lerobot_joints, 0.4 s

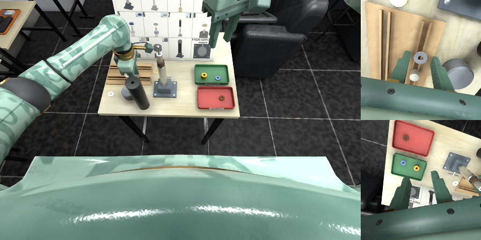R joints 95 28 -75 101 138 -132 92, 471 -104 1043, 0 0 -100, -47 88 0, 37. L joints 59 28 -60 80 93 -113 -12, 534 194 809, 0 1 -100, -100 2 0, 37. Torso joints 311. Base. Head 0 69. Camera 133 0 1321, 36 0 -93, 0 -100 0
{"right_j1.pos": 94.8, "right_j2.pos": 27.8, "right_j3.pos": -74.7, "right_j4.pos": 100.9, "right_j5.pos": 137.9, "right_j6.pos": -131.5, "right_j7.pos": 92.5, "right_grip.pos": 33, "left_j1.pos": 59.5, "left_j2.pos": 28.2, "left_j3.pos": -59.8, "left_j4.pos": 79.9, "left_j5.pos": 92.5, "left_j6.pos": -113.4, "left_j7.pos": -11.9, "left_grip.pos": 34, "t1.pos": 311.5, "forward.pos": 0.0, "left.pos": 0.0, "turn_left.pos": 0.0, "pan.pos": 0.1, "tilt.pos": 68.7}

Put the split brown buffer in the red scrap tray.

{"right_j1.pos": 94.8, "right_j2.pos": 27.8, "right_j3.pos": -74.6, "right_j4.pos": 100.9, "right_j5.pos": 137.8, "right_j6.pos": -131.5, "right_j7.pos": 92.4, "right_grip.pos": 33, "left_j1.pos": 66.5, "left_j2.pos": 29.4, "left_j3.pos": -62.0, "left_j4.pos": 86.8, "left_j5.pos": 104.2, "left_j6.pos": -122.8, "left_j7.pos": -0.2, "left_grip.pos": 34, "t1.pos": 311.6, "forward.pos": -0.2, "left.pos": 0.2, "turn_left.pos": 0.0, "pan.pos": 0.1, "tilt.pos": 68.6}
